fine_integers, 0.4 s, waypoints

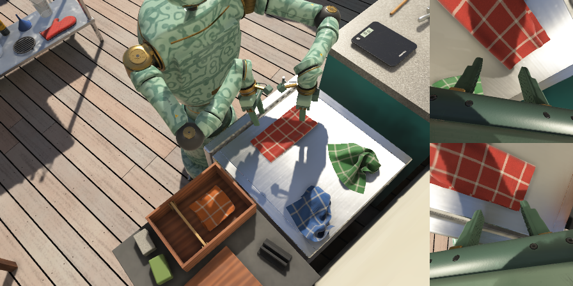R 398 13 106, 43 1 -90, 50 -83 23, 60. L 496 148 117, 9 -1 -100, -55 83 -6, 60. Base. Camera 901 -466 1177, -43 23 -87, 62 77 -10
39753,1321,10619,28245,8529,6499,5991,49601,14806,11717,-8872,29214,-513,5952,0,0,0

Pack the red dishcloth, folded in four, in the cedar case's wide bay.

40344,5304,9411,30505,1629,6778,5991,52384,9290,10436,-1803,31236,-120,5952,1,19,0
